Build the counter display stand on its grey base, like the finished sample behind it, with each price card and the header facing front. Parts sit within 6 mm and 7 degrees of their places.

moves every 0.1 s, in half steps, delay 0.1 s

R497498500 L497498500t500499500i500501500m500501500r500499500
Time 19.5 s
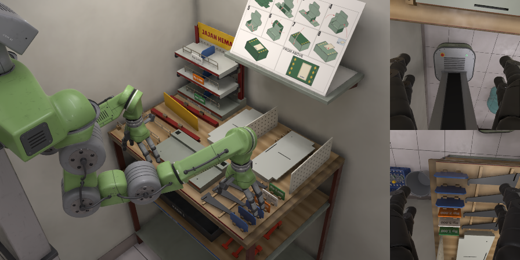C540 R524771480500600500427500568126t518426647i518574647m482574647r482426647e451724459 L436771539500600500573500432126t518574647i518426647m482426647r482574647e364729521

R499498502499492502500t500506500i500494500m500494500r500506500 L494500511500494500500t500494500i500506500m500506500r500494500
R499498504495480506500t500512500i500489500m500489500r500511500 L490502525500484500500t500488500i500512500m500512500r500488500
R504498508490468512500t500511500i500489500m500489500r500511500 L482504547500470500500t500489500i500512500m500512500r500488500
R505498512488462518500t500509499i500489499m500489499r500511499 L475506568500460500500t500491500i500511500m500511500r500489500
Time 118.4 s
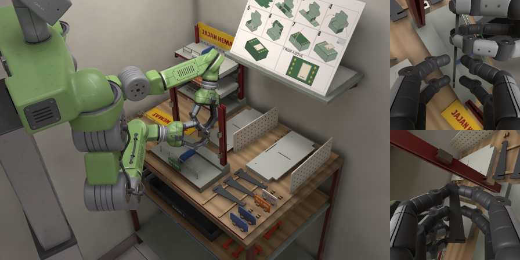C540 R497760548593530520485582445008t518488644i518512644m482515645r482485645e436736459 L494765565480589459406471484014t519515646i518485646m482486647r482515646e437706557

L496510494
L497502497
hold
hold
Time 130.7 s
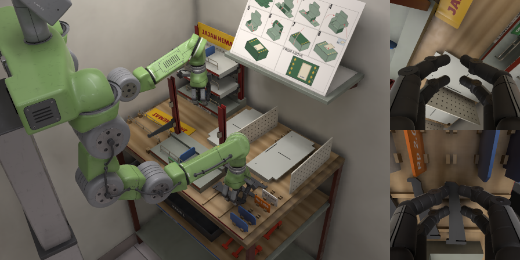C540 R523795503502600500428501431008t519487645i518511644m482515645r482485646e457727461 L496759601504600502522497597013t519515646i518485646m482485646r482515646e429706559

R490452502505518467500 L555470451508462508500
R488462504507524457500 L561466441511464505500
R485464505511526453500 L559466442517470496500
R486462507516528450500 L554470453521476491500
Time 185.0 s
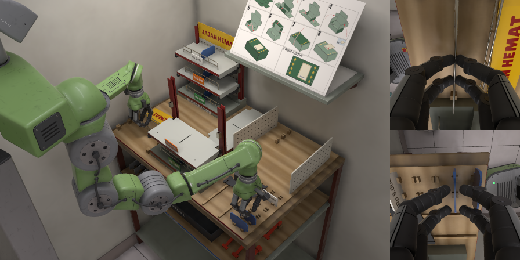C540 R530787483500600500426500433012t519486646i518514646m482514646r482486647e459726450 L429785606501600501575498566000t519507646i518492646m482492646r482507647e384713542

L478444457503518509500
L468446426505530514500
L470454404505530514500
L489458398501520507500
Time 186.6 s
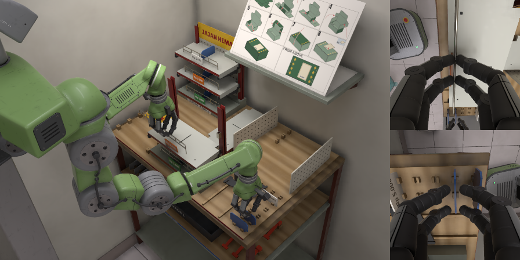C540 R530787482500600500426500433012t519486646i518514646m482514646r482486647e459726450 L465753548505600505574493567000t519507646i518493646m482492646r482507647e394710514

L520526489
hold
hold
L494500500
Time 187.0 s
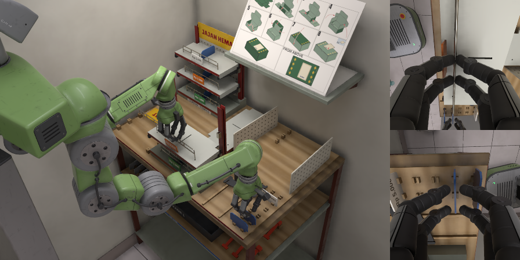C540 R530786482500600500426500433012t519486646i518514646m482514646r482486647e459726450 L468756546505600506574492567000t519507646i518493646m482492646r482507647e396712513

hold
hold
L496502501
R497498500 L494504503
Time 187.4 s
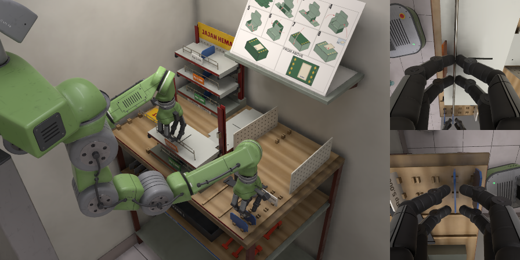C540 R530787482500600500426500433012t519486646i518514646m482514646r482486647e459726450 L468757546505600506574492567000t519507646i518493646m482492646r482507647e395712513

L494504503
L496502501
hold
L499502499
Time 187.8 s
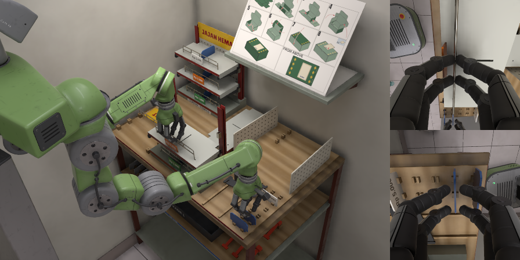C540 R530786483500600500426500433012t519486646i518514646m482514646r482486647e459726450 L468758547505600506574492567000t519507646i518493646m482492646r482507647e395712513

L500502497
L500502494
L497504497
L496504501
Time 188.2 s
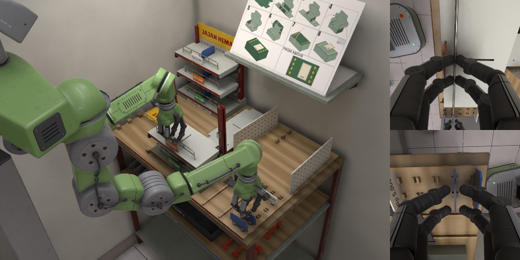C540 R530787482500600500426500433012t519486646i518514646m482514646r482486647e459726450 L468758546505600506574492567000t519507646i518493646m482492646r482507647e395713513

L500508506
L503508506
L501504504
hold
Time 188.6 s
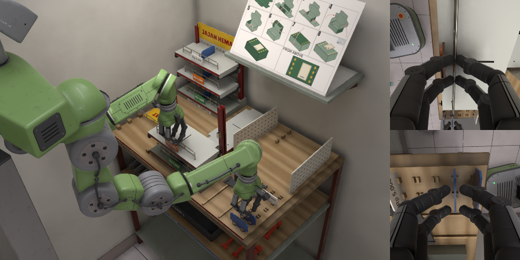C540 R530786482500600500426500433012t519486646i518514646m482514646r482486647e459726450 L469760547505600506574492567000t519507646i518493646m482492646r482507647e396713514

hold
Li500514494m500513494r500484492
hold
hold
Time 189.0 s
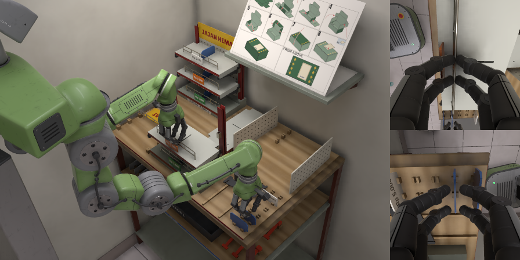C540 R530786482500600500426500433012t519486646i518514646m482514646r482486647e459726450 L469760547505600506574492567000t519507646i518492646m482492646r482507647e396713514

L496498501
hold
hold
hold
R497516500 Lt500495498i500507497m500507497r500492496
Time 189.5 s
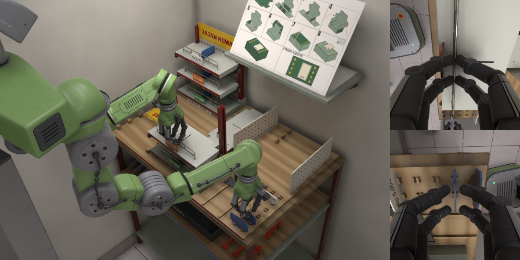C540 R530787482500600500426500433012t519486646i518514646m482514646r482486647e459726450 L469760547505600506574492567000t519507646i518493646m482492646r482507647e396713514

R497530500 L497496500t500501500i500501500m500501500r500499500
R497526500 Li500499500m500499500r500501500
Lt500501500i500498500m500498500r500501500
Lt500502499i500498499r500502499
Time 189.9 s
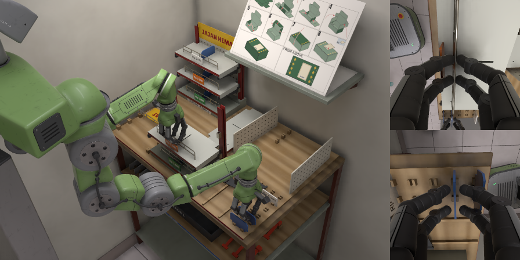C540 R530791483500600500426500433012t519486646i518514646m482514646r482486647e459727450 L469760548505600506574492567002t519509647i518491647m482491646r482509647e396713514

Lt500503500i500497500m500497500r500502500
Lt500505500i500495500m500495500r500506500
L497496500
L497480500
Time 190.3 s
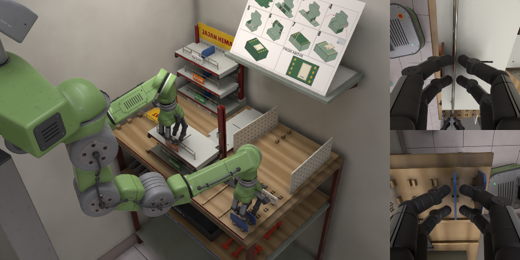C540 R530791483500600500426500433012t519486646i518514646m482514646r482486647e459727450 L469760547505600506574492567010t519513646i518487647m482487646r482512647e396713514

L494462500
L489448503499494499500
L477448505499488499500
L456458512499474499500
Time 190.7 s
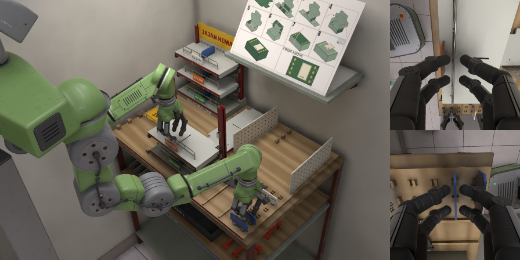C540 R530791483500600500426500433012t519486646i518514646m482514646r482486647e459727450 L467750548506600506571492570013t519514646i518485647m482485646r482515647e395709514

L436472517499462499500
L429482521497452497500
L433486519497448497500
L437490518497444497500
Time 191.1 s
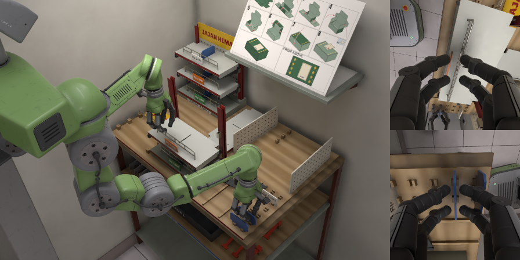C540 R530791483500600500426500433012t519486646i518514646m482514646r482486647e459727450 L456746552507600506550491586013t519514646i518485647m482485646r482515647e387711514

L440490518496444498500
L436490520496446498500
L430490519497448497500
L434490518499458499500
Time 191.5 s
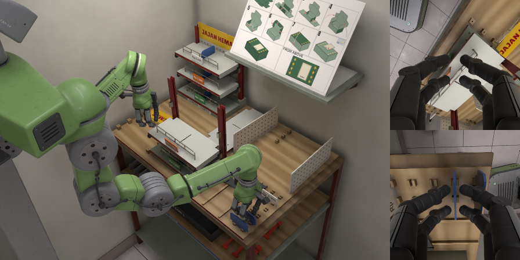C540 R530791483500600500426500433012t519486646i518514646m482514646r482486647e459727450 L442744556507600507508493599013t519514646i518485647m482485646r482515647e378713513

L447492514499470499500
L470494509499484501500
L489498503499494501500
hold
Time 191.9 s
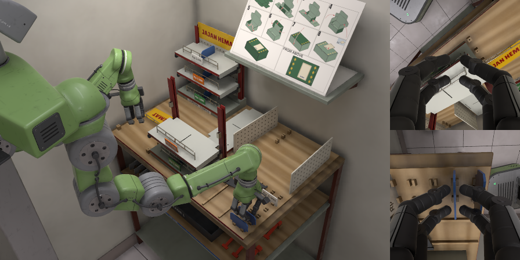C540 R529791483500600500426500433012t519486646i518514646m482514646r482486647e459727450 L435742558506600507494494600013t519514646i518485647m482485646r482515647e375713512

hold
hold
hold
R496496498
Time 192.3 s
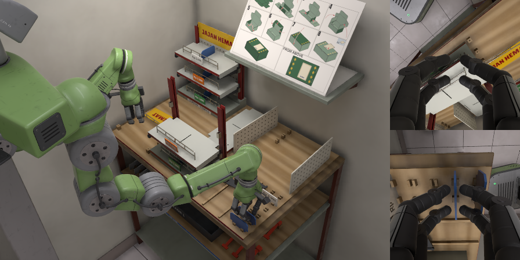C540 R530791483500600500426500433012t519486646i518514646m482514646r482486647e459727450 L435743558506600506494494600013t519514646i518485647m482485646r482515647e375713512

L496500498
R496498498 L496500498
hold
hold
